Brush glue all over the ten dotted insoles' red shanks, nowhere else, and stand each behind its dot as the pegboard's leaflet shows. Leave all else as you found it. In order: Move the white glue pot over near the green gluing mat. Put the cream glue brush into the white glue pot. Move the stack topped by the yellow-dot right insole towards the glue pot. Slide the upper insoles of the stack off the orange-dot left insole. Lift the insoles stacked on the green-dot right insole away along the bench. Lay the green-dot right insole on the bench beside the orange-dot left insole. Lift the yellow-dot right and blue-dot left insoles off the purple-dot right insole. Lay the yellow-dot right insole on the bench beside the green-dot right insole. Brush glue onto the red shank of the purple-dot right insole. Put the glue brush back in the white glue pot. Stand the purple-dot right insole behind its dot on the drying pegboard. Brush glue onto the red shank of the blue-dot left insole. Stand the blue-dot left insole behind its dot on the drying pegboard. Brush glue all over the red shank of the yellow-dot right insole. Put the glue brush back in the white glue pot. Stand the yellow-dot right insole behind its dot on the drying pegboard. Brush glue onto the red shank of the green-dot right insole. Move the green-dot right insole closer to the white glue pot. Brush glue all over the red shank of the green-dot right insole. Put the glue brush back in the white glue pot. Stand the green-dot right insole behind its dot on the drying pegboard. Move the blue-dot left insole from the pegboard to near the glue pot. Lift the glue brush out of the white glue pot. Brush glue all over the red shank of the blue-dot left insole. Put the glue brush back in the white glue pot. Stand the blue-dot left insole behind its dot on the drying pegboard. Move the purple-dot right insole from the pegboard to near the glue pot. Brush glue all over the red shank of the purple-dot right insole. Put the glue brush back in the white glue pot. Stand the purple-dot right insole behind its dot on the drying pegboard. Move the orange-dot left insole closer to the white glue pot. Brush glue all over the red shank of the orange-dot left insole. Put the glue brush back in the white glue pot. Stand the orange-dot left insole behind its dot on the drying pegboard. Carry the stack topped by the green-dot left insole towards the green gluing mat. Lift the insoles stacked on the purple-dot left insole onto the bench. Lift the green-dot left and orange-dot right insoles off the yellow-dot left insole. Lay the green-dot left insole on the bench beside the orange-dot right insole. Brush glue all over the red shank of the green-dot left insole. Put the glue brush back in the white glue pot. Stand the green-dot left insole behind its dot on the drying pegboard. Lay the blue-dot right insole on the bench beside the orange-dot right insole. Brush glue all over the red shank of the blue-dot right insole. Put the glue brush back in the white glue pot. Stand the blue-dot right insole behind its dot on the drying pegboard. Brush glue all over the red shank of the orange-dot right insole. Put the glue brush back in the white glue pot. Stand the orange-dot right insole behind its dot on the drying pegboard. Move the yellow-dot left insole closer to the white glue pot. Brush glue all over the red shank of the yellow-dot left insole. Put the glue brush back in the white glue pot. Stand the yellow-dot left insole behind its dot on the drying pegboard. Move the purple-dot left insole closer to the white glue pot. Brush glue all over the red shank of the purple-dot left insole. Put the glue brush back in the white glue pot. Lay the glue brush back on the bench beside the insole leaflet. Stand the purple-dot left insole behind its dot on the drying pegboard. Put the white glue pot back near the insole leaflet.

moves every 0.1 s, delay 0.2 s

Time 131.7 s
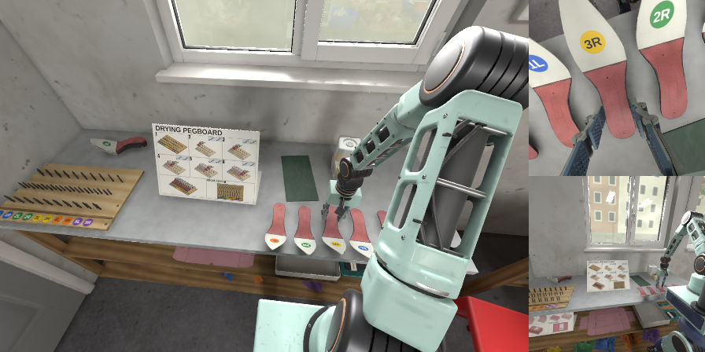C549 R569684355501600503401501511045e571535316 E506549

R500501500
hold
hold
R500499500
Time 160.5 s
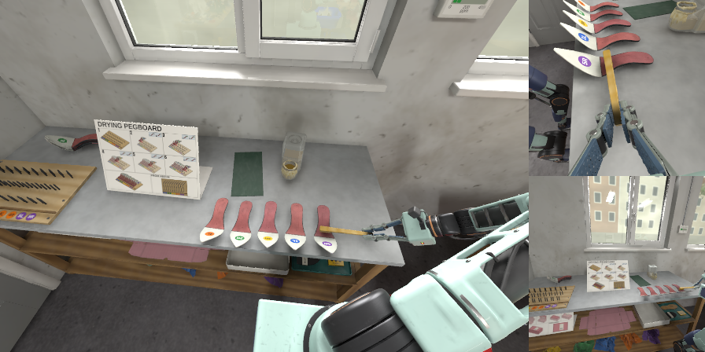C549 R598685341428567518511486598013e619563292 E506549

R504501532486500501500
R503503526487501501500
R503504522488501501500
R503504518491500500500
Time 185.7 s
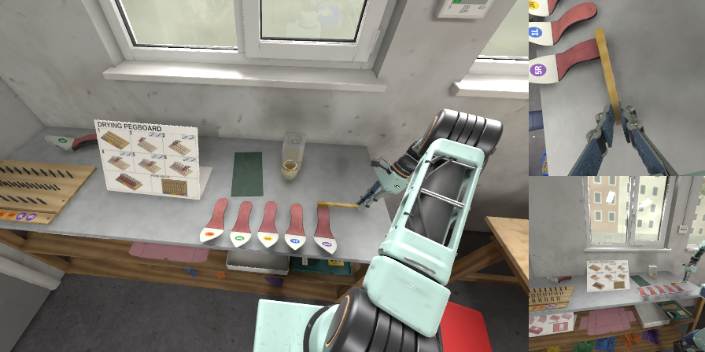C549 R601685370456589485510521597013e590567326 E506549

R495489465514500498500
R494492456514500498500
R494498459514500499500
R495504467514500499500
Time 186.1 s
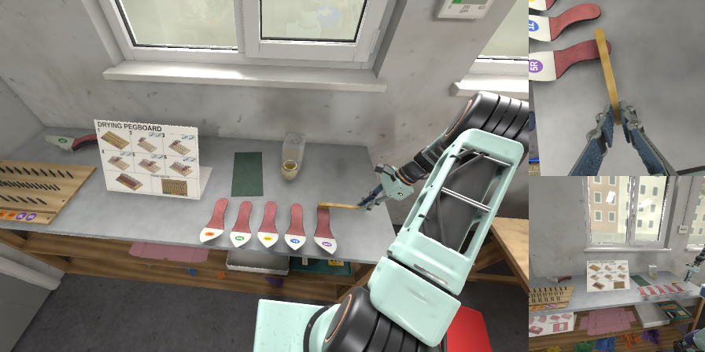C549 R600682366458591499511506599013e593552317 E506549

R496506475513500499500
R497505480511500499500
R497505482509499499500
R497505483508500499500
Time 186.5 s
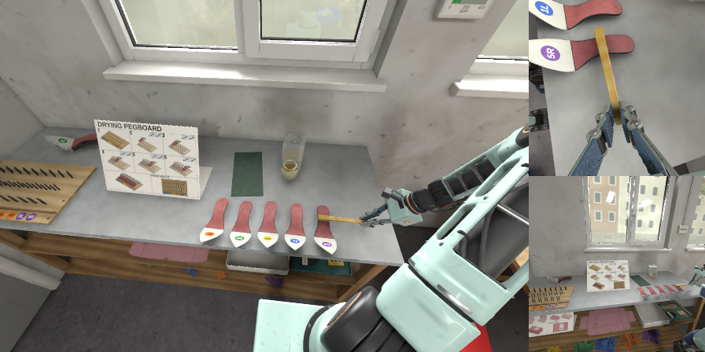C549 R598682350461590519511484598013e601542299 E506549

R497505484505500499500
R498505484501500499500
R499504487495500500500
R500501491491500501500
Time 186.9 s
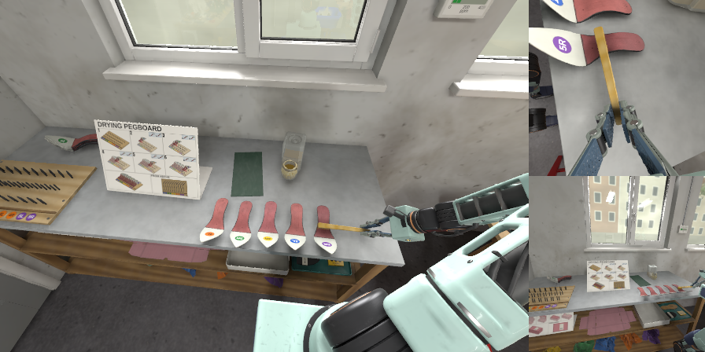C549 R597684341463587531510470595013e609542287 E506549

R500495504489500501500
R501490517488500501500
R503489530486500501500
R505492538485500501500
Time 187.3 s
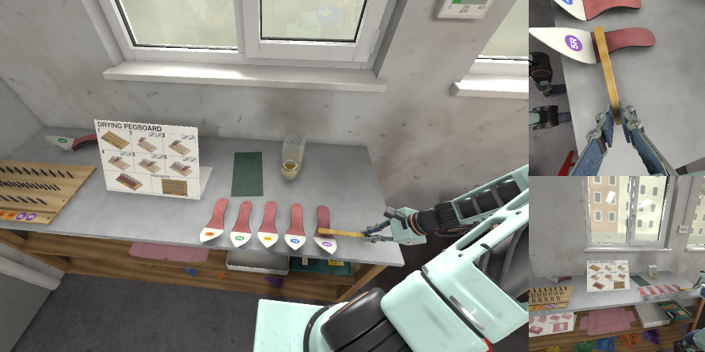C549 R597685337462589524511478597013e605541293 E506549

R505497538485500501500
R504501532486500501500
R504503527487500501500
R504504523489500501500
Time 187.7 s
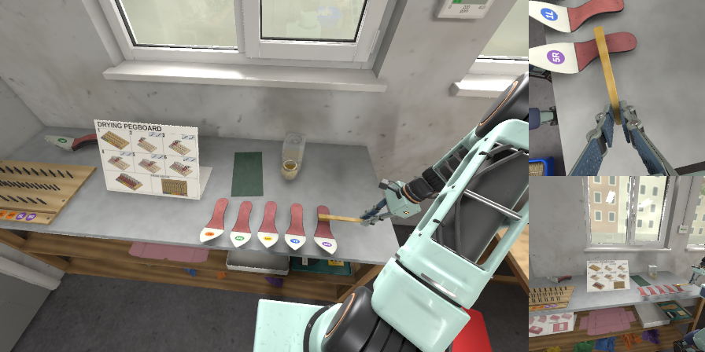C549 R598681353460592502511502599013e592545312 E506549

R503504520492500500500
R502504518495500499500
R502504517
R502504516
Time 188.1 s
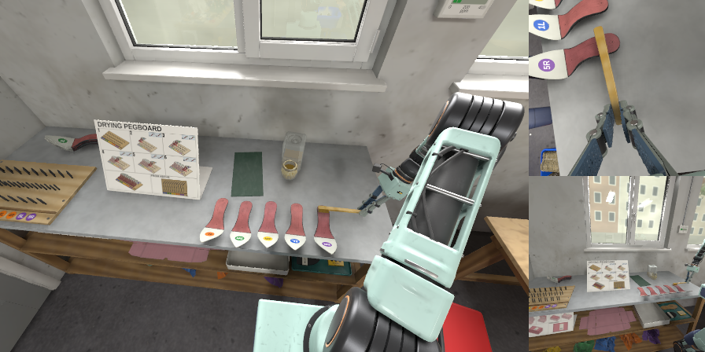C549 R600683363459590486510520597013e588558324 E506549

R502504515502500499500
R502502512504500499500
R500496499509500499500
R498490482513500499500
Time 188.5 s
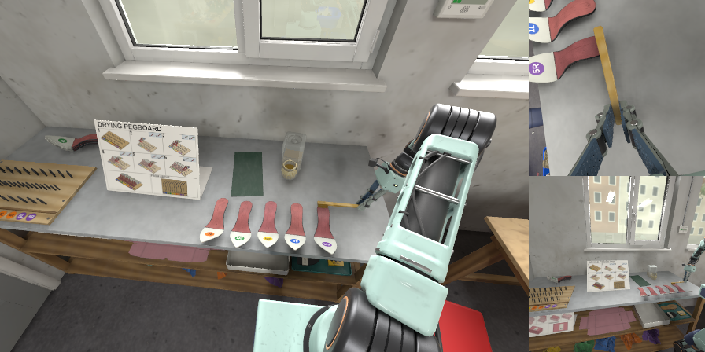C549 R600684370461591485510521597013e587565327 E506549

R495488465515500498500e511450462
R494492456514500498500
R494499459514500499500
R495504467514500499500
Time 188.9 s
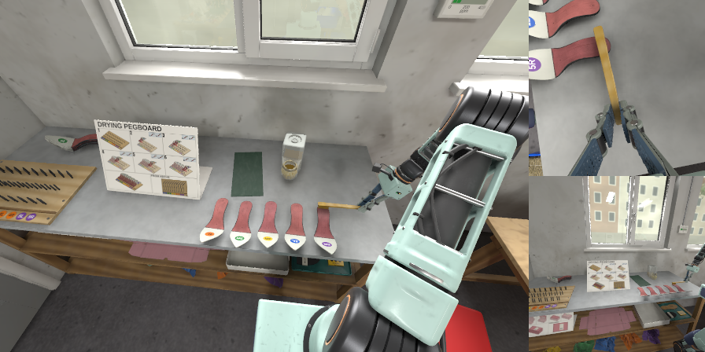C549 R600681364463593501510503599013e590550317 E506549

R496506475513500499500
R497505479511500499500
R497505482509500499500
R497505483508500498500
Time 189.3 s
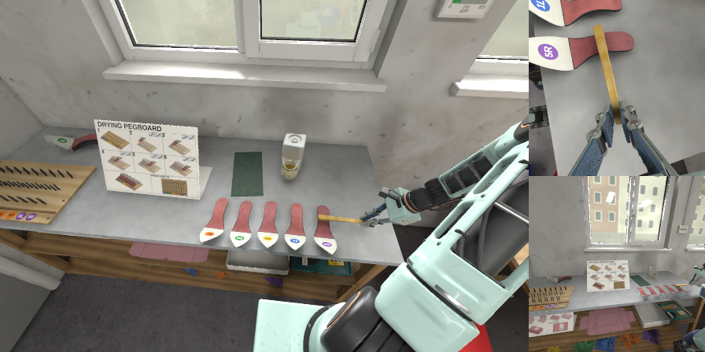C549 R598682349465591521511482598013e599540300 E506549

R498505484505500499500
R499505485501500500500
R499503488495500501500
R499501492492500501500
